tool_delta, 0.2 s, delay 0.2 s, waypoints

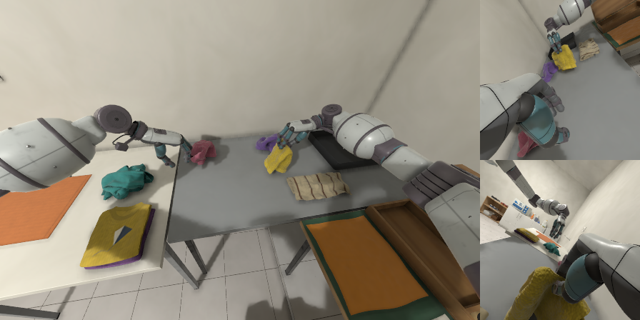R 205 465 619, -54 84 -9, -83 -54 -14, 3, tips 22 40 153, 30 63 155, 7 63 155. L -248 439 481, 8 100 5, -87 9 -49, 36, tips 21 -30 153, 30 -86 155, 6 -86 155. Base. Head -10 42. Camera 1415, 0 67 74, 100 0 0

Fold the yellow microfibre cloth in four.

R499484502502500500497t503537485i499475488m500488493 L500500500t500501500i500500500m500500500 B500500500 E500500
